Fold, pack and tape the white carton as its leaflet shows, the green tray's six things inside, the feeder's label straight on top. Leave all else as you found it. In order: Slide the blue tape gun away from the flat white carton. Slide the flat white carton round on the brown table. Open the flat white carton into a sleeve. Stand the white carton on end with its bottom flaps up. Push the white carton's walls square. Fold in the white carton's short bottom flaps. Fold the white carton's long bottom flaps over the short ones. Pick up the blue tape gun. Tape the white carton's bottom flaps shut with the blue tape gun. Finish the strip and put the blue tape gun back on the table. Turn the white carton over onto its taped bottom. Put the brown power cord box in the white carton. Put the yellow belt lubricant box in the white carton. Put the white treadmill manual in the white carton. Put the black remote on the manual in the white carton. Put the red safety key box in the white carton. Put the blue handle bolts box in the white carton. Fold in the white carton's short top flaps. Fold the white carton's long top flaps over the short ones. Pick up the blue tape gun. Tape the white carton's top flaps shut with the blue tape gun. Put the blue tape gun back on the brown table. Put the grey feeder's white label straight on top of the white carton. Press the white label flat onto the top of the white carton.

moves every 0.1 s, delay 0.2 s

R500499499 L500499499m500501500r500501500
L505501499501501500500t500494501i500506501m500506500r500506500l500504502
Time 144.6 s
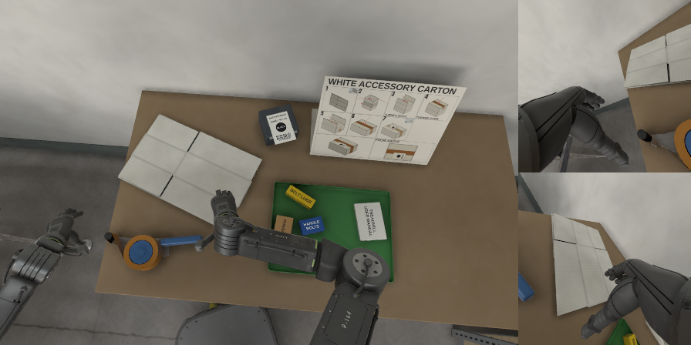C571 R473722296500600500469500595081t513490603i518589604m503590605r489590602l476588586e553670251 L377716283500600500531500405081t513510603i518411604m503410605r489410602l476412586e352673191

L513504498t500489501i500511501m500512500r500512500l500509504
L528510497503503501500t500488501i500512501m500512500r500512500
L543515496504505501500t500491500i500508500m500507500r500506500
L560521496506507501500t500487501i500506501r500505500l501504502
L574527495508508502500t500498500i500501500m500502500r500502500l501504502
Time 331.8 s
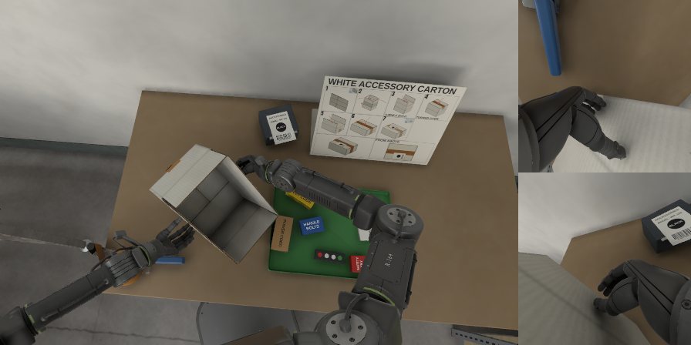C571 R480727330412542478502549587011t513527604i518551605m503551605r489552602l477554592e574671275 L445726289569502572490401512072t512503605i518419605m503418605r489419602l477419589e368663216

R497512494 L498510503482501484500m500501500
R497513494 L498512503482501484500t501495501i499501500
R497514494 L499513503482501484500t501494501
R496518496 L500516503484501486500i499502500m500502500
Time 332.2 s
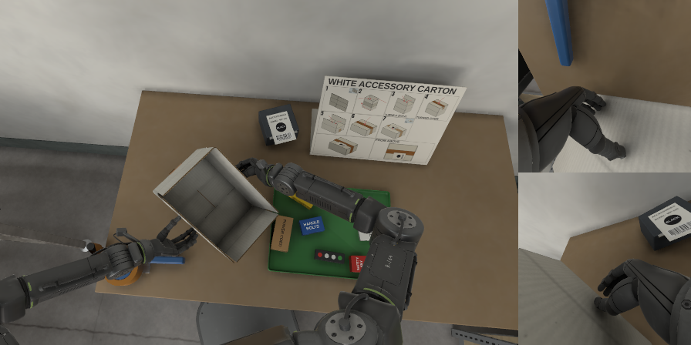C571 R481729328411541480503549587010t513529604i518551605m503551605r489552602l477554592e574672273 L445728288570501571471409530072t513503604i518419605m504418605r489419602l477419589e371649234

R494523497 L500521504486501488500t500494501i500501500
R490530502t500483502 L497528508490501491500
R486535506 L493533512m500502501
R482537511 L489536515t499494501m499503501
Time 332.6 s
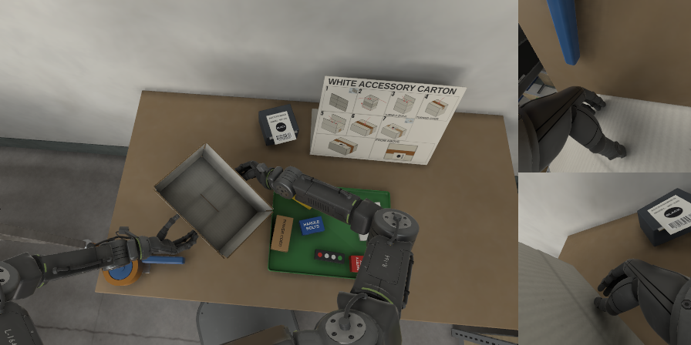C571 R481734328411541480503549587010t513529604i518551605m503551605r489552602l477554592e572674273 L444734289571501571457422545071t514503604i517419605m504418605r489419602l477419589e379647244

R481537513t501481502 L487535517498501499500
R482531511t501481503 L489530515
R486525507t501481503 L492522512m500503501
R490516502 L497513508
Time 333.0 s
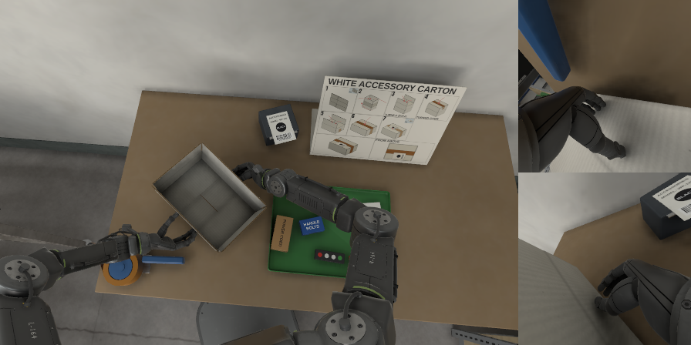C571 R477745332411541480503550587010t513529604i518551605m503551605r489552602l477554592e563679275 L441745293571501570453426549071t513503604i517420605m503419605r489419602l477419589e385656247

R493509499 Lt496494501
Lm502501501
hold
Lt495495500m502500500
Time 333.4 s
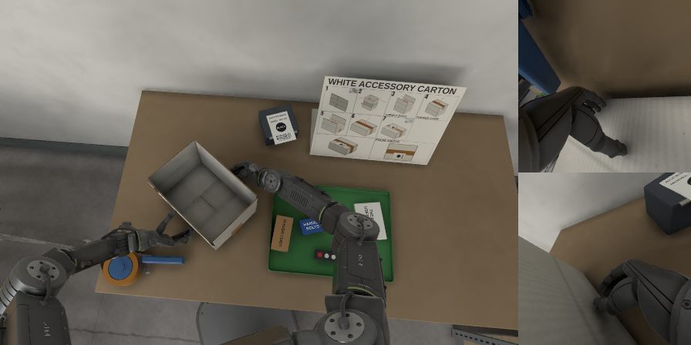C571 R475751334411541480503549587011t513528604i518551605m503551605r489552602l477554592e555684274 L438750295571501570453427550069t516501605i517420605m502420605r489419602l477419589e389662247

Lt495495500
Rt499482502 Lt494496500
R495500496500500500500
hold
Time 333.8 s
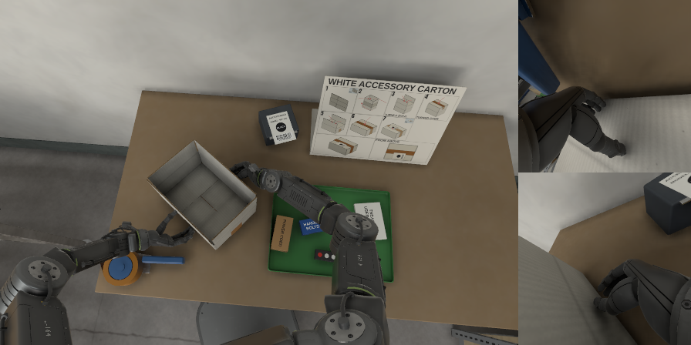C571 R474752334411541480503549587011t513528604i518551605m503551605r489552602l477554592e555684274 L438751295571501570453427550068t514501605i517420605m503420605r489419602l477419589e389662247

L503499502t495496500
R497500498 L502499500m501499500e500501499
R500499500 L500498498e496501496
R504495504 L495494493t496497500e488497492
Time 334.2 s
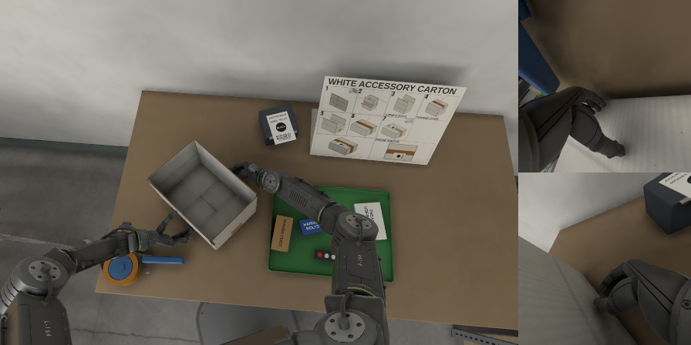C571 R474752334411541480504549587011t513528604i518551605m503551605r489552602l477554592e555684274 L438751295571501570453427550069t512501605i517420605m503420605r489419602l477419589e389663247

R509488509 L490487489t498497500e480491488
R514476514t500490500 L485476484t500498500e470481482
R518464518t500505499 L482464481t502501500e462473475
R517451516t500513499 L483451482t504503500m499500500e458465470
